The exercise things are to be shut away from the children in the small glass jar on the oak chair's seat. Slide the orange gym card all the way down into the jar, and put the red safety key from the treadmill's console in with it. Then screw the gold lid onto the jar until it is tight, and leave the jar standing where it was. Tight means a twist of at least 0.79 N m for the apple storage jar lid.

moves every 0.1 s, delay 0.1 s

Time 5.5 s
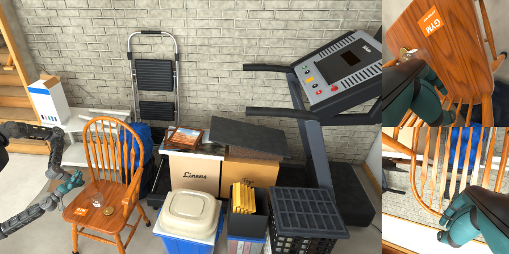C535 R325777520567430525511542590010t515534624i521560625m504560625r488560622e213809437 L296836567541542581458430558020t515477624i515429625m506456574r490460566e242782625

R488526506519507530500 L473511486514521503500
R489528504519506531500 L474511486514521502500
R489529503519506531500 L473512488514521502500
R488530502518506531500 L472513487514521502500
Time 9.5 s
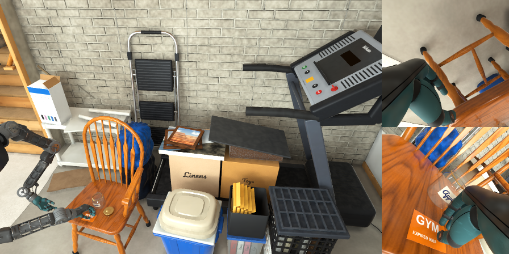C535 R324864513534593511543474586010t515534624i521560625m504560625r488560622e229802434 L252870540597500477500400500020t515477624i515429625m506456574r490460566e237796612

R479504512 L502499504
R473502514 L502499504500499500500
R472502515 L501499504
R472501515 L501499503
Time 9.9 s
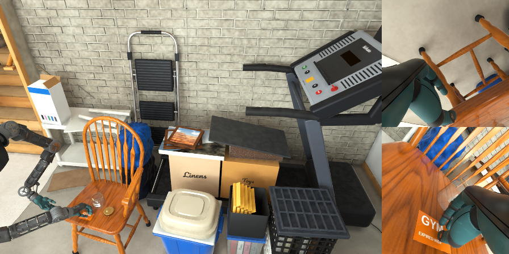C535 R315865518534593511543474586009t514535624i521560625m504560625r488560622e222806435 L253870541598500478500400500020t515477624i515429625m506456574r490460566e237795613

R473501515t502498501 L501499503
R473501515 L502499504
R473502515 L502499504
R473502515t502497501 L501499503
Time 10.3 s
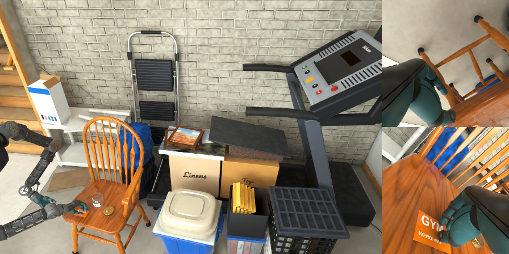C535 R303864525534593511543474586009t514535624i521560625m504560625r488560622e214809438 L254870543598500478500400500020t515477624i515429625m506456574r490460566e238794614

R473502515 L501500502
R472502515 L500500502
R472502515t503497501 L501500503
R472502515 L500499503
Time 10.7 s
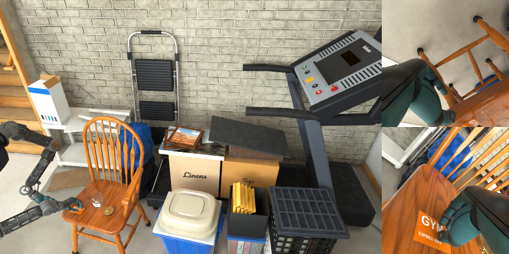C535 R293864531535593511543474586010t514535624i521560625m504560625r488560622e205811442 L254869544598500478500400500020t515477624i515429625m506456574r490460566e238793615

R473503515t503497501e475503513 L501499503500499500500
R472503515
R472503514t503496500 L500500502
R475503513
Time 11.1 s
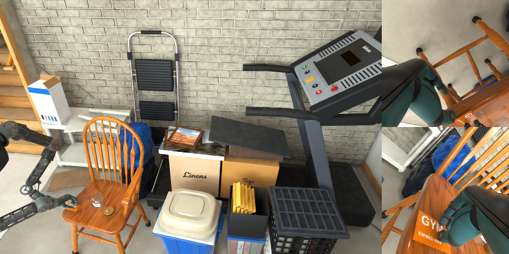C535 R282864537535593511543474586010t514535624i521560625m504560625r488560622e195812446 L255869544598500479500400500020t515477624i515429625m506456574r490460566e238793616

R479503511t504496501 L500500502
R488502507
R494503502
R499503499t503496501
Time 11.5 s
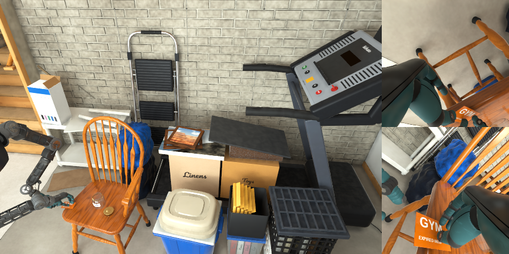C535 R278864540535593511543474586010t515535624i521560625m504560625r488560622e191812449 L255869545598500479500400500020t515477624i515429625m506456574r490460566e238792616

hold
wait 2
Rt502495501
L498500500
hold
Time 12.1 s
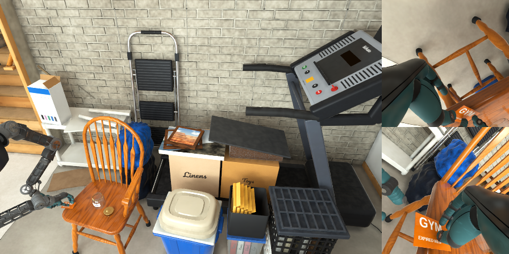C535 R278864539535593511543474586010t516534624i521560625m504560625r488560622e191812449 L255869545598500479500400500020t515477624i515429625m506456574r490460566e238792616

Rt502495502
hold
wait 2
Rt501495501 L504499496500497500500
L509499492500493500500e504506490
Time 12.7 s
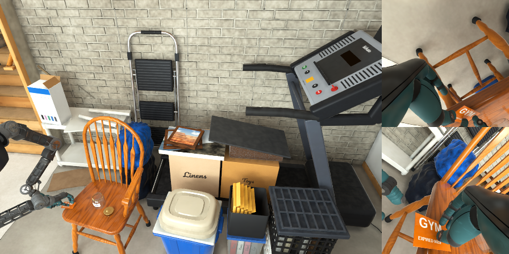C535 R278864540535593511543474586010t515534625i521560625m504560625r488560622e191812449 L255869545598500480500400500020t515477624i515429625m506456574r490460566e238793616

L513499489500491500500
L514499489500491500500
L515499492500493500500
L516499494500495500500
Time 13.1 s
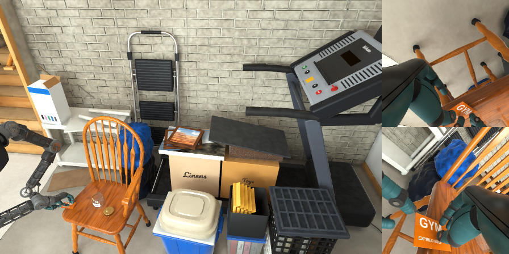C535 R278864539535593511543474586010t515535624i521560625m504560625r488560622e191812449 L261869541600500491500400500020t515477624i515429625m506456574r490460566e239796611

L518499497
L516500498
L510500499
hold
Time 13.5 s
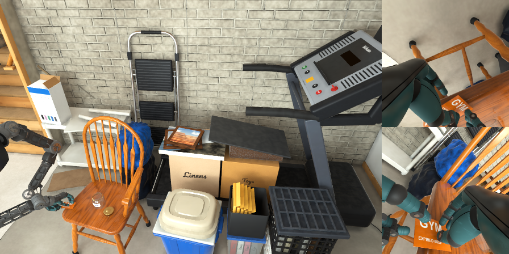C535 R278864540535593511543474586010t515534624i521560625m504560625r488560622e191812449 L267868540600500494500400500020t515477624i515429625m506456574r490460566e241795610

Rt501495501
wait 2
Lt500496500i500505500
hold
Li500505500
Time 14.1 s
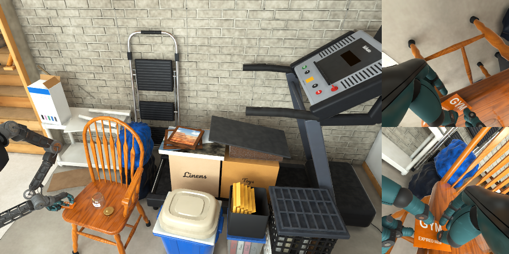C535 R278864540535593511543474586010t515534624i521560625m504560625r488560622e191812449 L267868540600500493500400500017t515476624i515431625m506456574r490460566e241795610

Rt501494501 Lt500497501i500505500
Lt500497501i500505500
Lt500497500i500505500
Lt500495500i500506500
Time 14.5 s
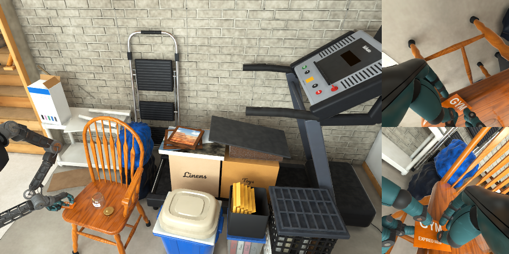C535 R278864540535593511543474586011t515534624i521560625m504560625r488560622e191812449 L267868540600500493500400500010t515472625i515437626m506456574r490460566e241795610

Lt500495500i501506500
Lt500495500i501506500
Lt500495500i501506500
Lt500495500i501506500
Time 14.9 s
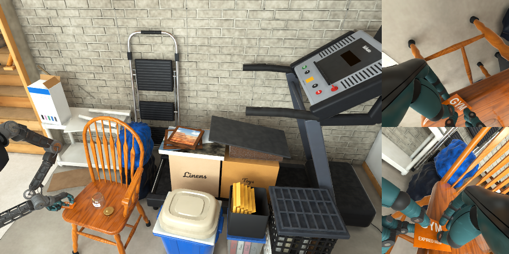C535 R278864540535593511543474586011t515534624i521560625m504560625r488560622e191812449 L267868540600500493500400500002t515466625i516444626m506456574r490460566e241795610

Lt500495500
Lt500495500i500501499
Lt500494500
Rt501495502 Lt500498499i501506498
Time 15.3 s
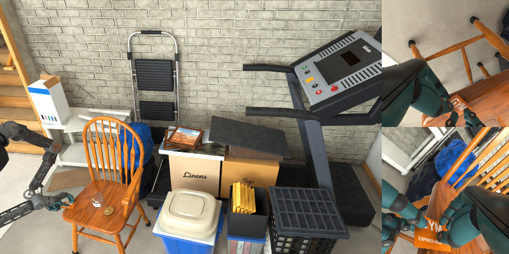C535 R278864540535593511543474586011t515534624i521560625m504560625r488560622e191812449 L267868540600500493500400500000t515460625i516446626m506456574r490460566e241795610

Lt500495498i501510497m500500498r500500498
Lt501491496i502514495m500500497r500500497
Rt502495501 Lt501489495
Lt501489496m500500497r500500497
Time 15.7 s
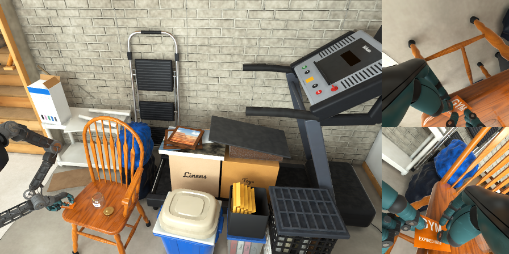C535 R278864540535593511543474586010t515534625i521560625m504560625r488560622e191812449 L267869540600500493500400500000t515459624i517448626m506456572r490460564e241795610

Lt501491496m500500497r500500497
Lt501491497m500500497
R500498498t501482500i500511500m500512500r500510500 Lm500500497r500500497
R501487496t502467499i500523500m500523500r500524500
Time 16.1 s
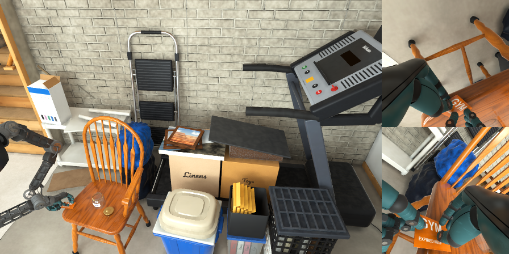C535 R278864539534593511543474586015t515531625i521561625m504561625r487561622e191812449 L267868540600500493500400500000t515459624i517448626m506456568r490460560e241795610

R506477487t502452495i500533500m500529500r500532500 Lm500500497r500499497
R515474473t500464496i500530500m500530500r500526500
R523476460t499486499r500519499 L501494500m500500497r500499498
R527478454t500502502i500509500r500511499 L501482499
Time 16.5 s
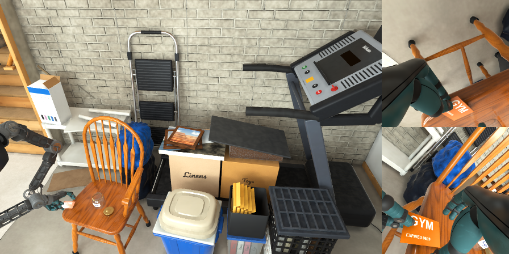C535 R282855530534593511543474586096t516486622i521597626m504597626r487595622e193812440 L267868540600500493500400500000t515460624i517449626m506456565r490459557e241795610

R530478455500502502500t499507503 L505471498496496501500m500499498r500499499
R532478459499504504500r500502500 L512465498490489504500
R537478463499506507500i500499500 L520464497483483506500e508489509
R542478467499509510500 L526464495478478507500
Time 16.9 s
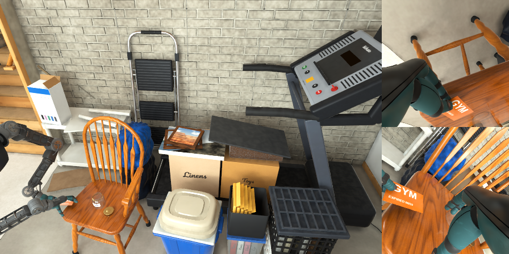C535 R293847515531595509547476585092t516493625i521601626m504600625r487601622e202810430 L270857540600504502503400509000t515460624i517449626m506455563r490458556e243791615

R546478470498511513500 L530466494476476508500
R547478473498512514500 L531467494475476509500
R546479475498512514500e548486502 L530468496475476508500
R544480476498512513500e548481498 L530469496476475508500
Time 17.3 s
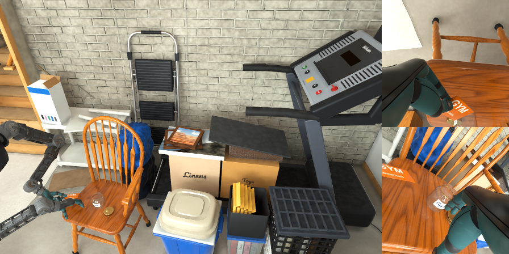C535 R310839502515599504562488577091t516493625i521600626m504600625r487601622e219806431 L281844539593521530506410543000t515460624i517449625m506455563r490458556e245787618

R538483478498510511500e544478493 L530471495476476508500
R528487483499508508500e533482494 L531472494475476508500
R516493490499505505500 L531474496475476509500
R506497497 L530476498475476509500
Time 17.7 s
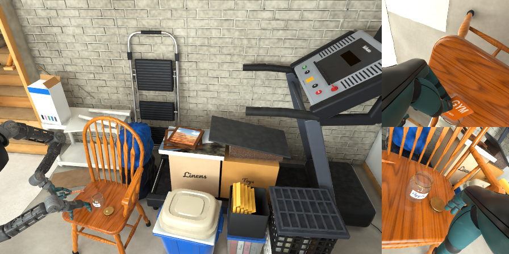C535 R324833494501600500573499568091t515493625i521600626m504600625r487601622e233799429 L292833537576544548496430572000t515460624i517449625m506455563r490458556e248785619

R500500500 L530477499475476509500
L530478498475476508500
L532479498475476508500
L532481498476476509500
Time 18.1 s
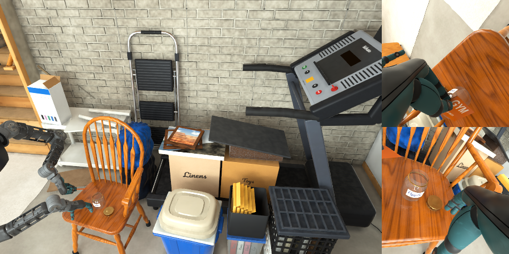C535 R324832494500600500573500568091t515493625i521600626m504600625r487601622e233799429 L303825537552570549476457587000t515460624i517449625m506455563r490458556e249783619

L532483500476476509500
L531485500475476508500
L530487501475476508500
L530488500475476508500
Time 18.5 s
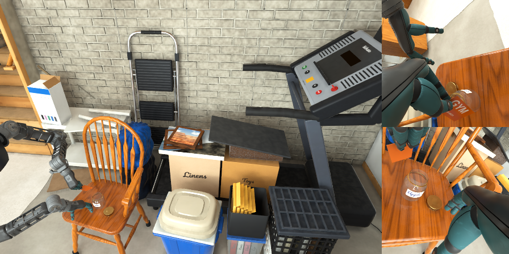C535 R324832494500600500573500568091t515493625i521600626m504600625r487601622e233799429 L315819536527590534450483585000t515460624i517449625m506455563r490458556e249784619

L530492501478478507500
L530500503482482506500
L527507505488489504500
L523511505
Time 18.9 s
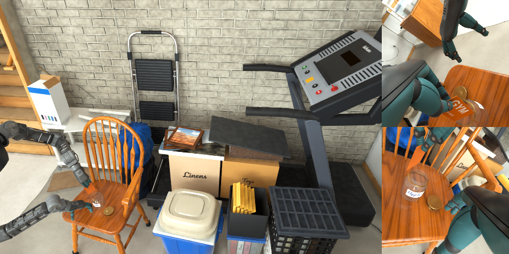C535 R324832494500600500573500568091t515493625i521600626m504600625r487601622e233799429 L326817536511599512429499570000t515460624i517449625m506455563r490458556e249786616

L515509504499499500500
L507505501
L502502500
R500500500
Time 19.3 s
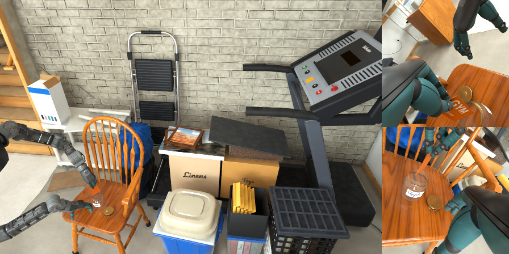C535 R324832494500600500573500568091t515493625i521600626m504600625r487601622e233799429 L332820537509599510428500569000t515460624i517449625m506455563r490458556e250786615

hold
hold
L499500500498498498500
L498500500497496497500
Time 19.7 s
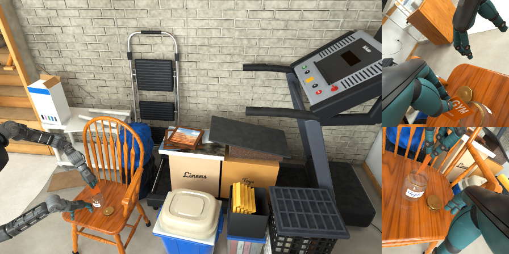C535 R325832494500600500573500568091t515493625i521600626m504600625r487601622e233799429 L332820536511599509427502568000t515460624i517449625m506455563r490458556e249786615

L497501501496494497500
L497501501496494496500
L498501501496495496500
L498501501497496497500
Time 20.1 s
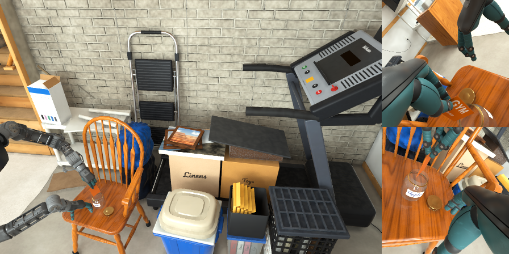C535 R324832494500600500573500568091t515493625i521600626m504600625r487601622e233799429 L331820537515599505422509562000t515460624i517449625m506455563r490458556e245788617

L499503500498497498500
L499505500
L500505499
L499504499
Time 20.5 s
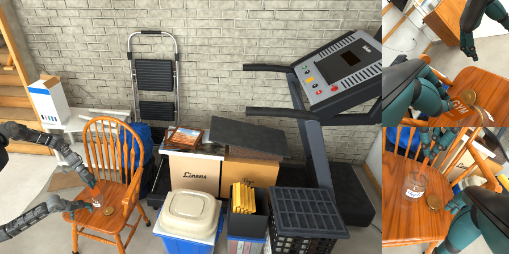C535 R324832494500600500573500568091t515493625i521600626m504600625r487601622e233799429 L331822537517599503421511560000t515460624i517449625m506455563r490458556e243789617

L499502499499500501500
L499501499499500502500
L501501502497500504500
L504501504494500505500
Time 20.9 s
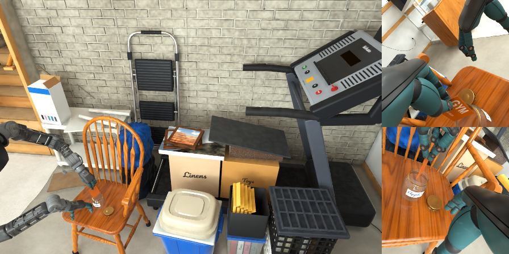C535 R324832494500600500573500568091t515493625i521600626m504600625r487601622e233799429 L330823537513599500421510560000t515460624i517449625m506455563r490458556e243789617

L506502506493500506500
L505502506494500505500
L503503504496500503500
L502504502
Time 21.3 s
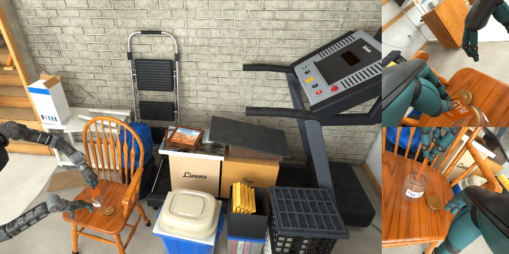C535 R324832494500600500573500568091t515493625i521600626m504600625r487601622e233799429 L332824538507600493420510559000t515460624i517449625m506455563r490458556e244788618

hold
hold
hold
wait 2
L501505498502500502500
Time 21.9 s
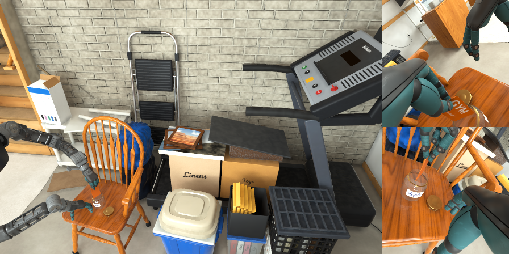C535 R324832494500600500573500568091t515493625i521600626m504600625r487601622e233799429 L332824538507600493420510559000t515460624i517449625m506455563r490458556e244788618

L502509497504500504500
L504511496505500505500
L504511497505500505500
L503512498505500504500
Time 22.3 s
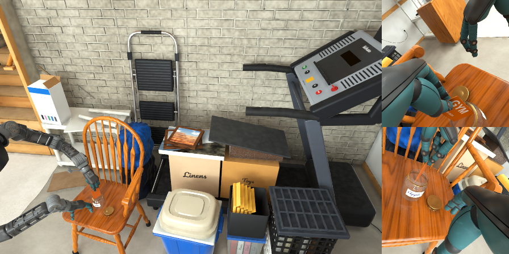C535 R324832494500600500573500568091t515493625i521600626m504600625r487601622e233799429 L333828537501600499420502559000t515460624i517449625m506455563r490458556e247789614

L502513498505500504500
L501515499504500504500
L500517499503500504500
L499519501
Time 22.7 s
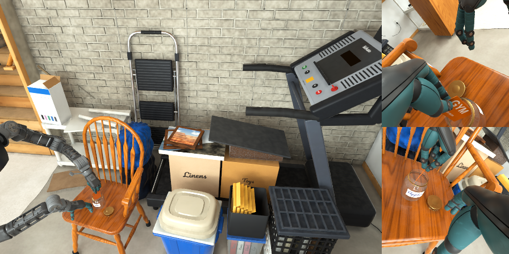C535 R324832494500600500573500568091t515493625i521600626m504600625r487601622e233799429 L333834537495600505420494559000t515460624i517449625m506455563r490458556e250790610

L499517501502500501500
L498511502
hold
L500500500
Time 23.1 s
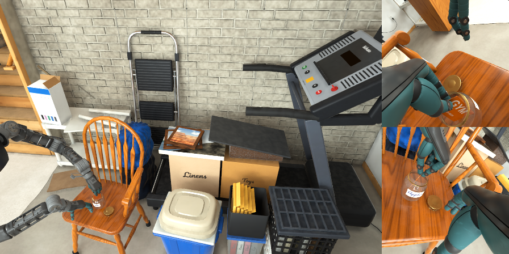C535 R324832494500600500573500568091t515493625i521600626m504600625r487601622e233799429 L333839538494600506420492559000t515460624i517449625m506455563r490458556e249791610

hold
hold
hold
Lt502493498i502509497r500499499
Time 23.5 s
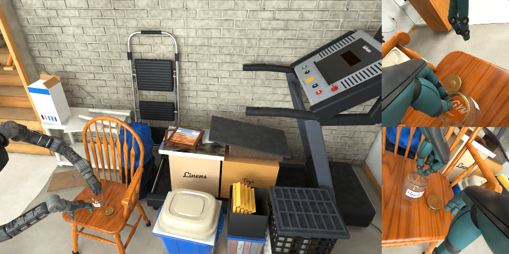C535 R324832494500600500573500568091t515493625i521600626m504600625r487601622e233799429 L333839537494600506420492559000t515460624i517449625m506455563r490458556e249791609

Lt501497499i501503499r500499500
Lt500501500i500499500r500501500
Lt500503500i499496500r500501501
Lt500504499i499494500
